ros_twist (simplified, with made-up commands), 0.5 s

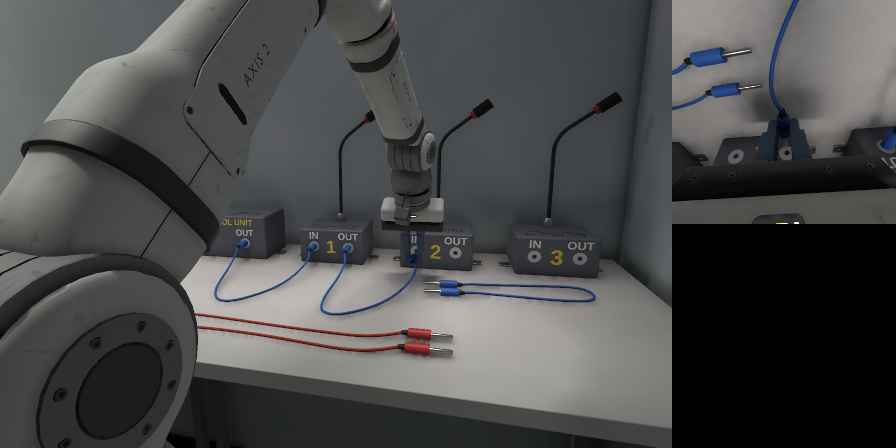R 656 -276 48, 32 -8 -94, 24 97 0, 14. Camera -120 -154 288, 98 4 -22, 3 -100 -3

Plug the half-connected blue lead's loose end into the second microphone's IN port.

twist: {linear: {x: 0.066, y: -0.017, z: 0.000}, angular: {x: 0.00, y: -0.01, z: 0.00}}
gripper: {position: 0.000}
